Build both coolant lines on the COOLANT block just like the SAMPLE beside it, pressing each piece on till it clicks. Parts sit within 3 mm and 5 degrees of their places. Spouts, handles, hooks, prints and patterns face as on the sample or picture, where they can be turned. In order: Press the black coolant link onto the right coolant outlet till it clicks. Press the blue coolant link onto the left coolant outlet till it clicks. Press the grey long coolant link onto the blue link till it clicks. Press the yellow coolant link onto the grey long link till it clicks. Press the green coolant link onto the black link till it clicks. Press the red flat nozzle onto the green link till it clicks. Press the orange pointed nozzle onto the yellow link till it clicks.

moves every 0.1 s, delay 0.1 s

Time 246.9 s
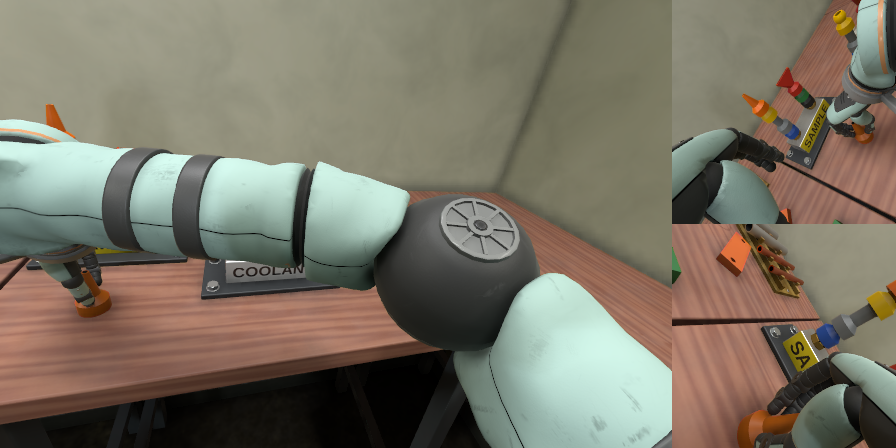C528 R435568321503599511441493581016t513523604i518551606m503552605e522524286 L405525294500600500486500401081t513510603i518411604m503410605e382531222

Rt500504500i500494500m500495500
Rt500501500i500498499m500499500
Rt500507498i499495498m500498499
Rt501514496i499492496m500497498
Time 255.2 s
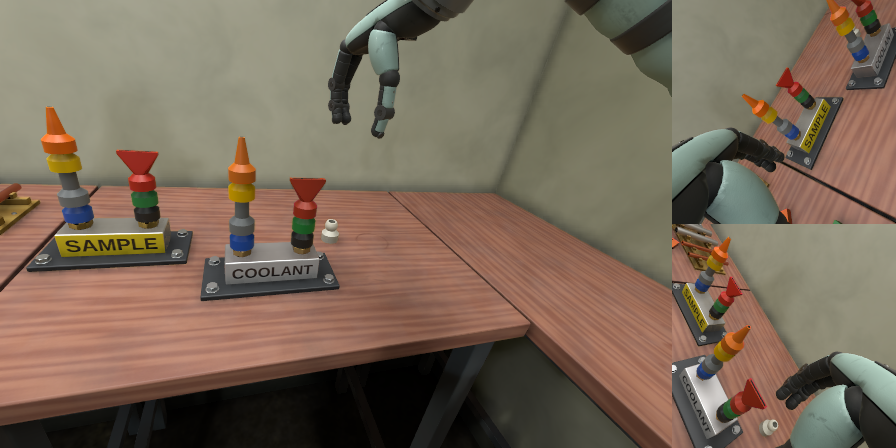C528 R508511334500600500441500581050t513508605i517570606m504571606e577505285 L405525294500600500486500401081t513510603i518411604m503410605e382532222

hold
R500499499
R500499499
hold
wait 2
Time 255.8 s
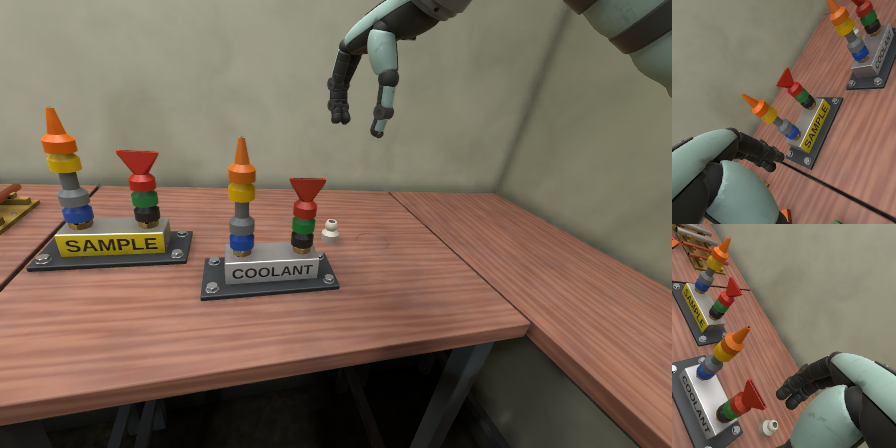C528 R508511334500600500441500581050t513508605i517570606m504571606e577505285 L405525294500600500486500401081t513510603i518411604m503410605e382532222

hold
hold
hold
hold
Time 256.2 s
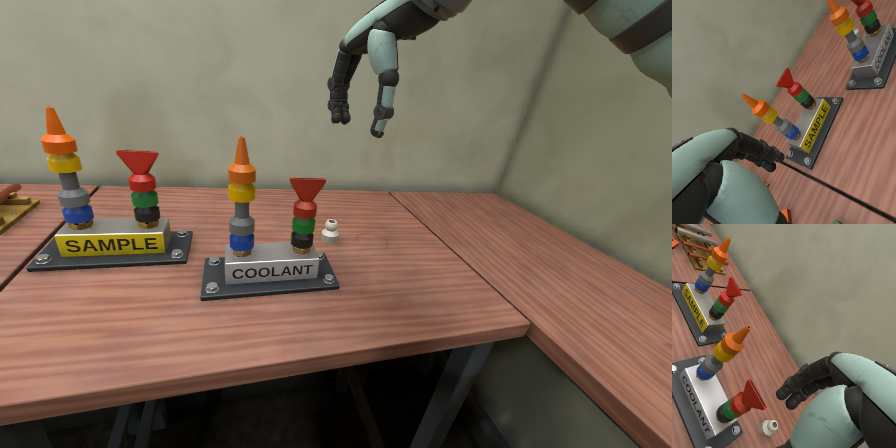C528 R508511334500600500441500581050t513508605i517570606m504571606e577505285 L405525294500600500486500401081t513510603i518411604m503410605e382532222

hold
hold
hold
hold
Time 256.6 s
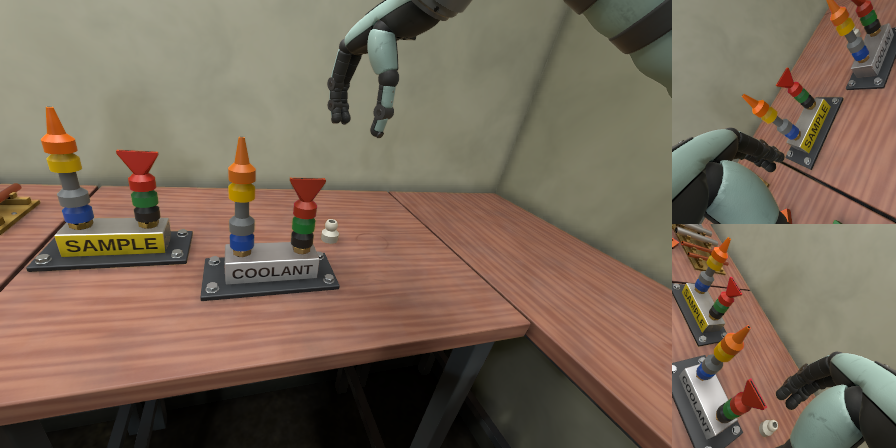C528 R508511334500600500441500581050t513508605i517570606m504571606e577505285 L405525294500600500486500401081t513510603i518411604m503410605e382532222

done
